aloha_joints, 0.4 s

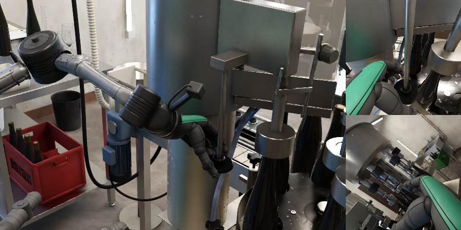R joints 39 10 19 136 46 -83 83, 455 -206 1392, 49 87 6, 87 -49 5, 96, tips 15 -12 123, 21 106 124, 4 106 125, -13 107 122, -28 104 102. L joints 121 36 -111 89 -118 85 -40, 639 208 1205, 57 -15 -81, -27 -96 0, 73, tips 15 -3 125, 21 -91 125, 4 -91 126, -13 -91 121, -27 -92 108. Torso joints 330. Camera 563 -542 1680, -2 89 -45, 100 3 1
[2.106, 0.621, -1.937, 1.559, -2.052, 1.476, -0.701, 0.76, 0.015, -0.003, 0.125, 0.021, -0.091, 0.125, 0.004, -0.091, 0.126, -0.013, -0.091, 0.121, -0.027, -0.092, 0.108, 0.682, 0.183, 0.333, 2.376, 0.795, -1.457, 1.445, 1.00, 0.015, -0.012, 0.123, 0.021, 0.106, 0.124, 0.004, 0.106, 0.125, -0.013, 0.107, 0.122, -0.028, 0.104, 0.102, 0.330]

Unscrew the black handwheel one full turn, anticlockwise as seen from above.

[2.106, 0.621, -1.937, 1.558, -2.051, 1.479, -0.698, 0.65, 0.015, -0.011, 0.125, 0.021, -0.082, 0.125, 0.004, -0.083, 0.126, -0.012, -0.082, 0.122, -0.028, -0.083, 0.109, 0.682, 0.183, 0.332, 2.377, 0.793, -1.457, 1.446, 1.00, 0.015, -0.012, 0.123, 0.021, 0.106, 0.124, 0.004, 0.106, 0.125, -0.013, 0.107, 0.122, -0.028, 0.104, 0.102, 0.330]
